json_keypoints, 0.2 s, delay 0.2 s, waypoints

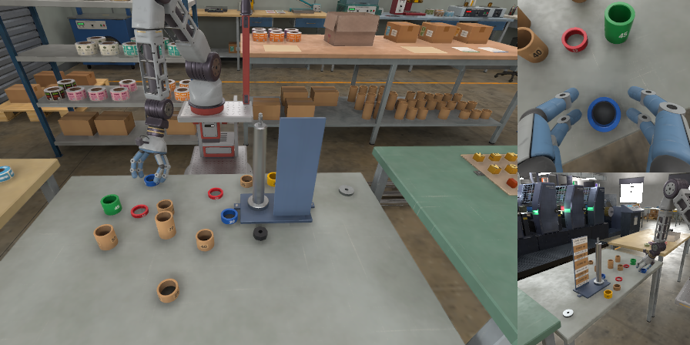R 762 -176 755, 50 -19 -85, -36 -93 0, 71, tips 18 -44 146, 18 43 147, -18 43 147, -18 -43 147. Base. Camera 1618 167 1368, -82 6 -57, 5 100 2
{"arm": {"points": [702.4, -153.1, 856.9, 778.4, -133.2, 755.4, 746.0, -218.1, 755.2], "thumb": [18.4, -43.5, 146.4], "index": [18.4, 43.4, 146.8], "middle": [-18.4, 43.4, 146.8], "ring": [-18.4, -43.4, 146.8]}, "base": [0.0, 0.0, 0.000]}

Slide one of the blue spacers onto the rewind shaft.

{"arm": {"points": [702.8, -153.3, 849.2, 770.7, -153.0, 747.3, 753.7, -198.2, 747.3], "thumb": [18.4, -26.2, 145.0], "index": [18.4, 23.2, 143.8], "middle": [-18.4, 23.2, 143.8], "ring": [-18.4, -23.2, 143.8]}, "base": [0.0, 0.6, 0.000]}
